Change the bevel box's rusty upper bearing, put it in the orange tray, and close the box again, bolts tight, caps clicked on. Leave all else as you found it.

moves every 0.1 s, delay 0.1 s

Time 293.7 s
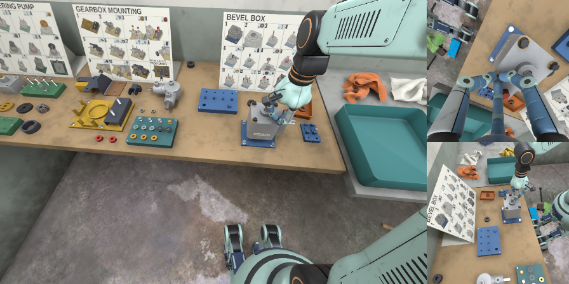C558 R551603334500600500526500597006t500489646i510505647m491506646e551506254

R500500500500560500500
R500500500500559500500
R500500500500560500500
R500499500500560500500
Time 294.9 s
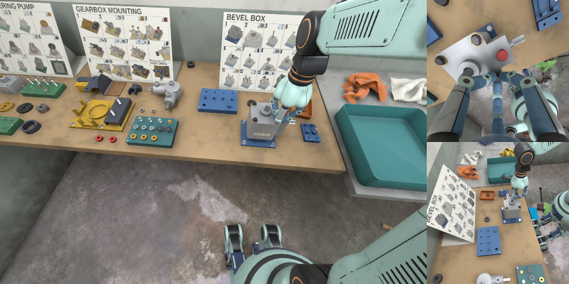C558 R551603334500600500543500410006t500489646i509506646m490505646e551506254

R500499500500500500500t500509496i489494494m510493494
Rt500507497i491495495m509494495
R500499500500498500500t500503498i497498498m503498498
R500498500500492500500t500499500i501500500m499500500
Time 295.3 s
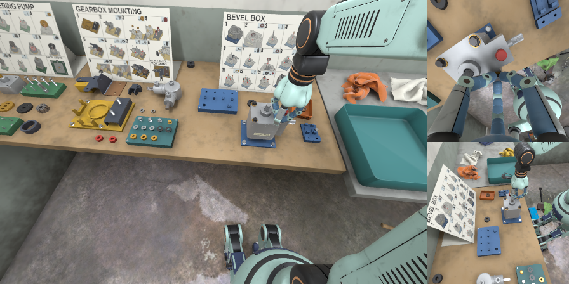C558 R551603334500600500544500410008t500488647i510506647m490506646e551506254

R500497500500473500500t500497500i502501500m498501500
R500497500500452500500i502501499m498501499
R500499500500442500500
R500500500500441500500i502501500m499501500
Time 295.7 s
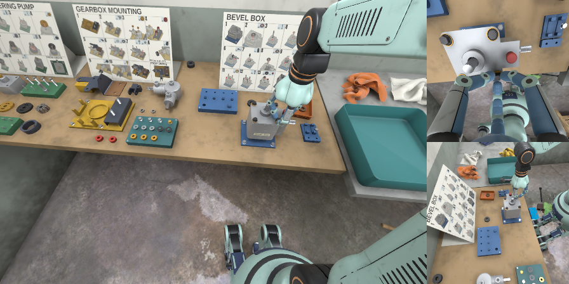C558 R551602335500600500588500452013t500485647i512507646m487507646e551506254

R500500500500441500500
R500500500500440500500t500499500
R500500500500441500500
R500500500500441500500m499501500
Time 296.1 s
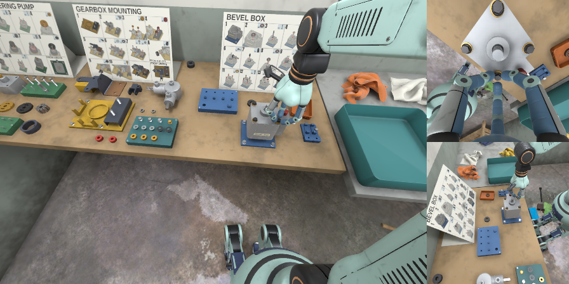C558 R551602334500600500593500538015t500484647i513508646m487507646e551506254

R500500500500441500500
R500500500500441500500
R500500500499441500500
R500500500499440500500
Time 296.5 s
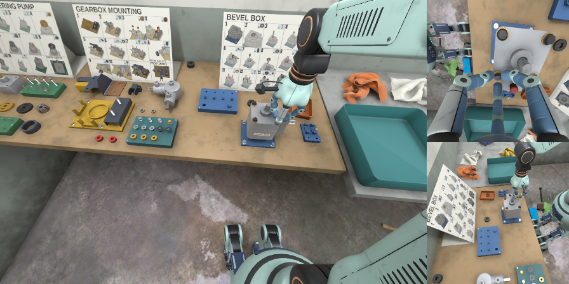C558 R551602334500600500529500596016t500484647i513508646m486508646e551506254

R500500500500441500500
R500500500500440500500
R500500500500441500500
R500501500500440500500
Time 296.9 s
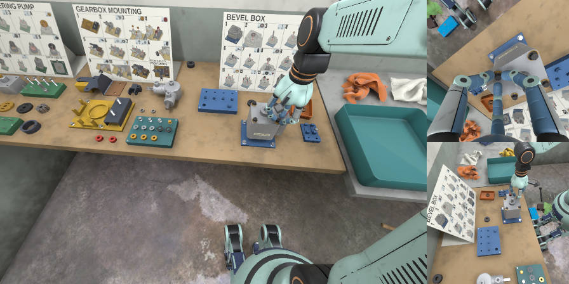C558 R551602334500600500443500582016t500484647i513508646m486508646e551506254

R500501500500441500500
R500500500500441500500
R500499500500441500500
R500500500500441500500
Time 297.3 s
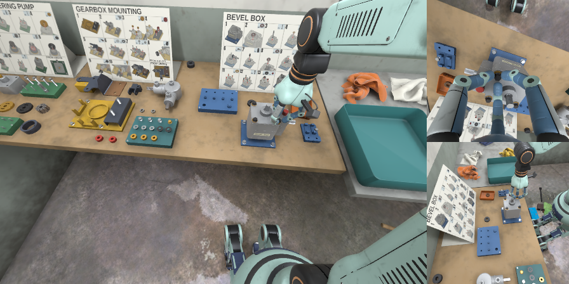C558 R551602334500600500400500508016t500484647i513508646m486508646e551506254

R500500500500441500500
R500500500500440500500
R500502500501440500500
R500503500501445500500
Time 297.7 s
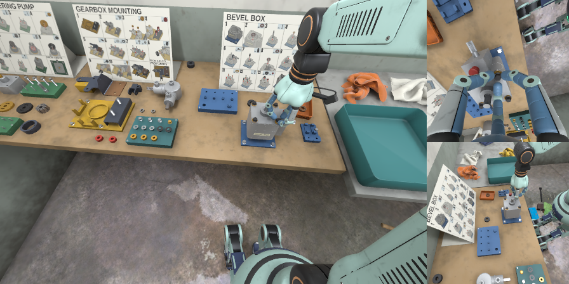C558 R551602335500600500423500436016t500484647i513508646m486508646e551506254

R500502500500465500500
R500501500500488500500
R500500500500498500500
hold
